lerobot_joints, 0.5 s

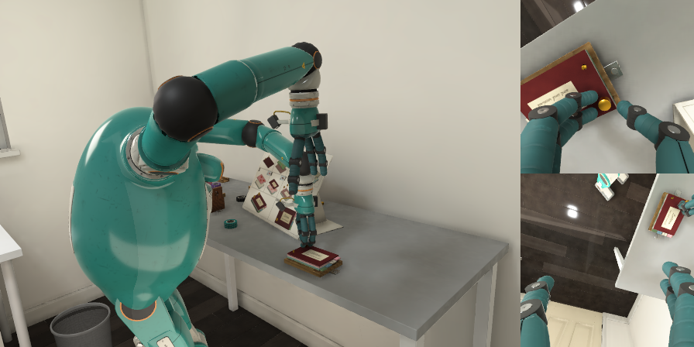R joints 89 110 -57 121 117 -99 -9, 310 -384 325, 1 0 -100, 68 73 1, 126, tips 0 -75 146, 12 74 147, -12 74 147. L joints 92 15 -83 80 -96 80 169, 412 -92 51, -1 0 -100, 7 100 0, 23, tips 0 20 145, 12 -19 147, -12 -19 147. Torso joints 479. Base. Camera 9 -1142 539, 25 94 -24, 96 -27 -6
{"right_j1.pos": 89.0, "right_j2.pos": 109.6, "right_j3.pos": -57.0, "right_j4.pos": 121.2, "right_j5.pos": 117.1, "right_j6.pos": -99.1, "right_j7.pos": -9.5, "right_grip.pos": 100, "right_thumb_x.pos": 0.0, "right_thumb_y.pos": -74.9, "right_thumb_z.pos": 145.6, "right_index_x.pos": 11.5, "right_index_y.pos": 73.7, "right_index_z.pos": 146.7, "right_middle_x.pos": -11.5, "right_middle_y.pos": 73.7, "right_middle_z.pos": 146.7, "left_j1.pos": 92.1, "left_j2.pos": 15.3, "left_j3.pos": -82.5, "left_j4.pos": 79.6, "left_j5.pos": -95.7, "left_j6.pos": 79.7, "left_j7.pos": 169.5, "left_grip.pos": 18, "left_thumb_x.pos": 0.0, "left_thumb_y.pos": 20.4, "left_thumb_z.pos": 145.1, "left_index_x.pos": 11.5, "left_index_y.pos": -19.3, "left_index_z.pos": 146.8, "left_middle_x.pos": -11.5, "left_middle_y.pos": -19.0, "left_middle_z.pos": 146.7, "t1.pos": 478.7, "forward.pos": 0.0, "left.pos": 0.0, "turn_left.pos": 0.0}

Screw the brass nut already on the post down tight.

{"right_j1.pos": 88.9, "right_j2.pos": 109.6, "right_j3.pos": -57.1, "right_j4.pos": 121.1, "right_j5.pos": 117.0, "right_j6.pos": -99.1, "right_j7.pos": -9.5, "right_grip.pos": 100, "right_thumb_x.pos": 0.0, "right_thumb_y.pos": -74.9, "right_thumb_z.pos": 145.6, "right_index_x.pos": 11.5, "right_index_y.pos": 73.6, "right_index_z.pos": 146.8, "right_middle_x.pos": -11.5, "right_middle_y.pos": 73.6, "right_middle_z.pos": 146.8, "left_j1.pos": 73.9, "left_j2.pos": 7.6, "left_j3.pos": -57.5, "left_j4.pos": 78.8, "left_j5.pos": -120.7, "left_j6.pos": 100.9, "left_j7.pos": 169.7, "left_grip.pos": 18, "left_thumb_x.pos": 0.0, "left_thumb_y.pos": 21.2, "left_thumb_z.pos": 145.6, "left_index_x.pos": 11.5, "left_index_y.pos": -19.5, "left_index_z.pos": 146.3, "left_middle_x.pos": -11.5, "left_middle_y.pos": -18.6, "left_middle_z.pos": 146.4, "t1.pos": 478.7, "forward.pos": 0.0, "left.pos": 0.0, "turn_left.pos": 0.0}
